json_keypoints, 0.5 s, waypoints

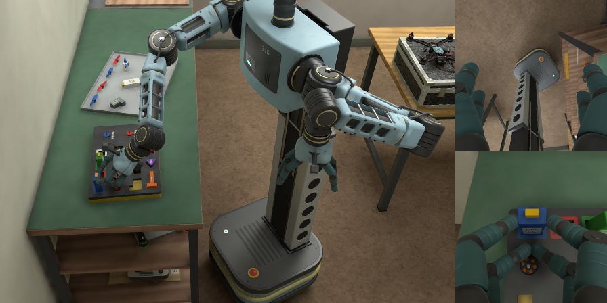R 631 -41 920, 64 -25 -72, -36 -93 1, 26, tips 19 -20 131, 19 23 131, -19 7 127, -19 -7 127. L 235 422 1173, 0 0 -100, 80 -60 0, 112, tips 19 66 131, 19 -66 131, -19 -66 131, -19 66 131. Base. Camera 821 1028 2046, -36 -62 -70, -88 48 3
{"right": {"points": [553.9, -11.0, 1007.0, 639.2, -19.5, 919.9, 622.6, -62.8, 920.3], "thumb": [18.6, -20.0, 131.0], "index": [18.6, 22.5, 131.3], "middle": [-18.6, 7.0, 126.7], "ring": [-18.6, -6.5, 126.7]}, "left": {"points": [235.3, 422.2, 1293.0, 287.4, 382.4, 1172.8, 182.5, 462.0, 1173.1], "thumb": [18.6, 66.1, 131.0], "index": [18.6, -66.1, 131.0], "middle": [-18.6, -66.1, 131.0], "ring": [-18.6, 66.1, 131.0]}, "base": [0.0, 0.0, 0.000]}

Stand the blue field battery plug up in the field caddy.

{"right": {"points": [553.7, -11.1, 998.0, 636.4, -26.4, 911.0, 625.1, -56.1, 911.2], "thumb": [18.6, -8.4, 127.6], "index": [18.6, 3.5, 125.1], "middle": [-18.6, 5.0, 125.6], "ring": [-18.6, -4.5, 125.8]}, "left": {"points": [235.4, 422.1, 1293.0, 287.5, 382.5, 1172.8, 182.5, 462.1, 1173.2]}}
